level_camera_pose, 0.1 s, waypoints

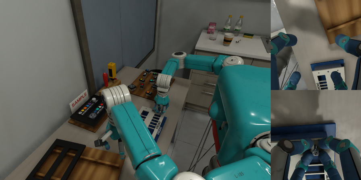R 147 691 740, 0 100 1, 27 1 -96, 16, tips 0 -15 123, 15 0 123, 0 15 123, -15 0 123. L -53 511 371, 1 100 0, -99 1 -16, 76, tips 0 45 123, 44 0 123, 0 -45 123, -44 0 123. Base. Camera 757, 0 59 81, 100 0 0
R537673435500600501527501404016t500500500i500500500m500500500r500500500 L487628343501600500401501484076t500500500i500500500m500500500r500500500 B500500500

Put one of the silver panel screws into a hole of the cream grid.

R536672434500600501527501404004t500507500i493500500m500494500r507500500 L487628342501600500401501485076t500499500 B501500500
